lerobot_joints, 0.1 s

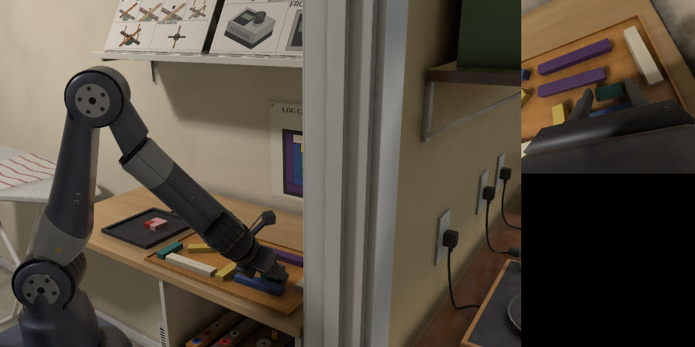R joints 48 27 112 76 31 69, 438 -253 27, 69 -2 -73, -3 -100 -1, 59. Torso joints 438. Base. Camera -360 -835 591, 76 57 -31, 60 -80 -3
{"j1.pos": 48.0, "j2.pos": 26.6, "j3.pos": 112.2, "j4.pos": 76.2, "j5.pos": 30.9, "j6.pos": 69.1, "grip.pos": 54, "t1.pos": 437.9, "forward.pos": 0.0, "left.pos": 0.0, "turn_left.pos": 0.0}

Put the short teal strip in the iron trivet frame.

{"j1.pos": 48.0, "j2.pos": 26.6, "j3.pos": 112.2, "j4.pos": 76.1, "j5.pos": 30.9, "j6.pos": 69.1, "grip.pos": 34, "t1.pos": 437.9, "forward.pos": 0.0, "left.pos": -0.1, "turn_left.pos": 0.0}
